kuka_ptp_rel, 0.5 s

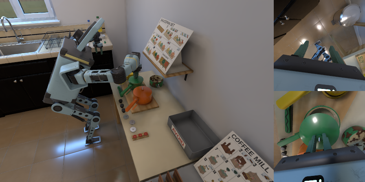R joints 132 34 -93 89 -83 92 -64, 568 -178 896, 0 0 -100, 87 50 0, 21. L joints 125 99 -70 136 106 -106 -100, 300 424 935, -1 0 -100, 66 -75 -1, 70. Torso joints 313. Base. Camera 231 -1246 1602, 24 75 -62, 95 -31 -1

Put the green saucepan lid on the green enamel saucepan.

R: PTP_REL {A1 -0.52, A2 -2.25, A3 0.06, A4 -1.03, A5 -0.28, A6 -0.35, A7 1.21}
R: GRIP(0.3)
L: PTP_REL {A1 -0.03, A2 0.04, A3 -0.06, A4 -0.10, A5 -0.06, A6 0.05, A7 -0.15}
